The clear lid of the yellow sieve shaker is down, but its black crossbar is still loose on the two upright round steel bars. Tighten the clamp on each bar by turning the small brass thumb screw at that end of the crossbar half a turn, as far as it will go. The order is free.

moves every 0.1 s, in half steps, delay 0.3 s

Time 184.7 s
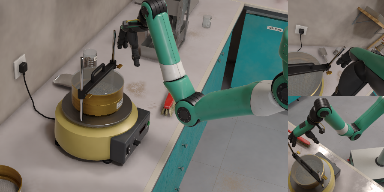C534 R503718652500600500458500591119t521486652i530630654m506630655

hold
R504500487508492496500t500506501i500494501m500494500
R514500465518480489500t500511501i500489501m500488500
R517500444527468482500t500511501i500488500m500488500
R517500436534456476500t500512500i500489500m500488500
R514502433536450470500t500512500i500489500m500488500
R511504436534448467500t500512500i500488500m500488500
R507506441532448467500t500512500i500489500m500488500
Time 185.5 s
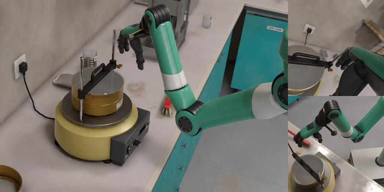C534 R507718644507598517441490580099t521498653i530617655m506618654

R507506443531448466500t500511500i500488500m500488500
R504506444531446466500t500510500i500488500m500488500
R503508448531446466500t500509500i500488500m500488500
R502510452531448466500t500509500i500488500m500488500
R501512454530448468500t500509500i500488500m500488500
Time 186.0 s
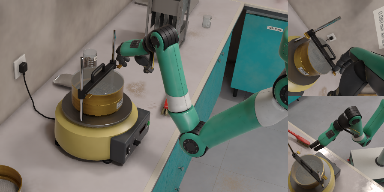C534 R510718630517584551410492543065t521515653i530600655m506601655

R501514454530448468500t500510500i500489500m500489500
R500516456532448467500t500510500i500494500m500495500
R497518459534448467500t500500499i500498500m500499500
R496520463534450467500t500504499i500495499m500497499
R494524466537452466500t500502500i500499500m500498500
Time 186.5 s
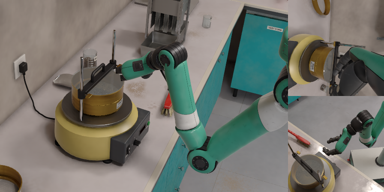C534 R510720616502556583403520489029t521530653i530580655m506580655

R492526468539454467500m500498500
R489530471539454467500t500504500
R486532472541454467500i500498499m500498499
R485532476543456468500t501508498i500494498m500497499
R484534478544458469500t500501500i500499500m500499500
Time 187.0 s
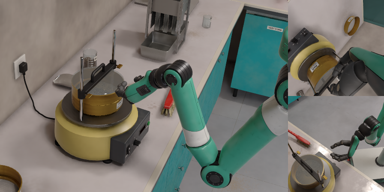C534 R507725607474527593427557462022t522535653i530577655m506578655

R481536481546460469500t500503500i500499500
R480536483548460470500t500505499i500498500m500499500
R478536484548460470500t499499501i500503501m500502501
R479536487550462471500i500504501m500502500
R480532489544468475500
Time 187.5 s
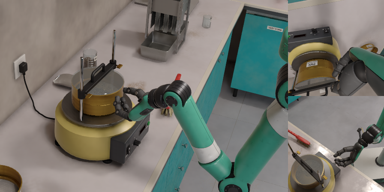C534 R501734600441502581465589472014t522540653i530574654m506576654

R486522491534476482500t500498500
R491514495521484488500
hold
hold
R495500503
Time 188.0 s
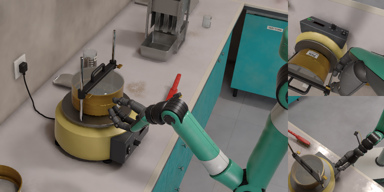C534 R495741596419490558490599504018t521539653i530577655m506578654

R473498516
R449496531
R437496538
R435496537
R443498531
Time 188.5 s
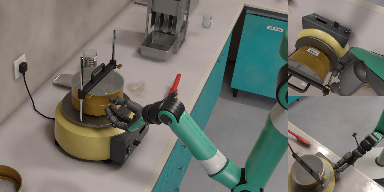C534 R492742597418490557491599506019t521538653i530578655m506578654

R456500523t500503500i500497500m500498500
R470500515i500497499m500499500
R478500509t501507499i500495499m500498500
R487500506t500503500i500495500m500496500
R494498504t500503500m500496500
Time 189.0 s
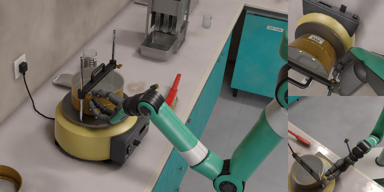C534 R475741606418489557491599506016t521540653i530576655m506577654

Rt500502500i500496500m500496500
Rt500503500i500495500m500496500
R500500500t500503500i500495500m500496500
Rt500498500i500501500m500495500
Ri500501499m500495500
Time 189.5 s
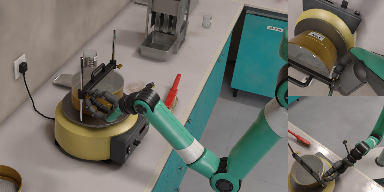C534 R473741608418490557491599506006t522545653i530570655m506572654

R498498499488500504500t500504499i500495499m500500499
R498498499475500513500t501511497i500491497m500498498
R498496499457500521500t501516495i500488496m500496497
R498496499442500527500t502517495i499489496m500494497
R501496498438500527500t502516495
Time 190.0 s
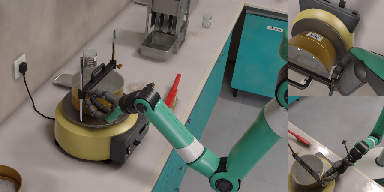C534 R473741607419491557490599502005t522544653i530569655m506568655

R501496498437500529500
R500496500435500529500
R500496500435498529500i500489496
R500496500437498529500
R499496502437500531500
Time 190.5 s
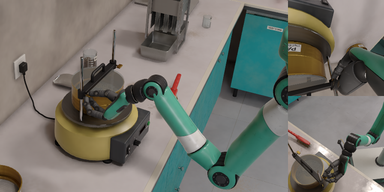C534 R472742607420504560465578448002t521546653i529566655m505569654

R501496503437500531500
R501496503437500529500
R501496503437500529500
R501496503437500529500
R501496503437502529500
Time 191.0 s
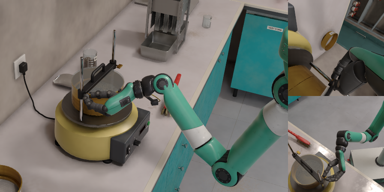C534 R472741607417517554452529417002t521546653i530566655m505570654

R501498504437502531500
R503498505437500531500
R503498505437500529500
R503498505435502529500
R503498505435502529500
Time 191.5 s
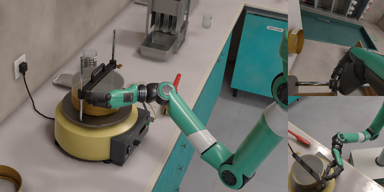C534 R472741606411524539454457422001t522546653i530566655m505569654

R503500505437502529500
R503500505437502529500
R503500505437500529500
R503500505438500527500
R501502503440500526500
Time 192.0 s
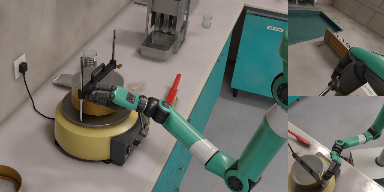C534 R472741607406520526470414459002t522546653i530566655m505569654

R501502503442500527500m501496499
R501504503453502520500
R501504503468502512500
R499502502485500508500m500493497
R499502502495500503500
